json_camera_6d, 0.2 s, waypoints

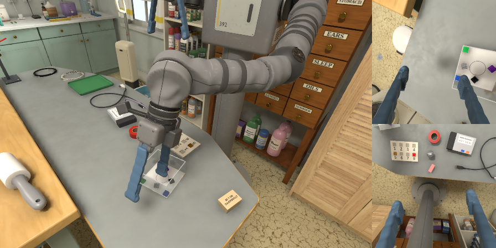R -61 -308 687, -3 80 60, -87 -31 38, 124. L -88 134 481, -24 90 36, 44 -23 87, 100. Camera 495, 3 -80 -60
{"right": {"position": [-0.061, -0.308, 0.687], "rotation": [-0.490, 0.508, -0.709, -0.871, -0.313, 0.378], "gripper": 0.124}, "left": {"position": [-0.088, 0.134, 0.481], "rotation": [-0.864, -0.369, 0.343, 0.443, -0.231, 0.866], "gripper": 0.100}}

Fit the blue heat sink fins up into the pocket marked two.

{"right": {"position": [-0.061, -0.308, 0.687], "rotation": [-0.490, 0.508, -0.709, -0.871, -0.313, 0.378], "gripper": 0.124}, "left": {"position": [-0.088, 0.176, 0.501], "rotation": [-0.861, -0.377, 0.341, 0.445, -0.235, 0.864], "gripper": 0.100}}
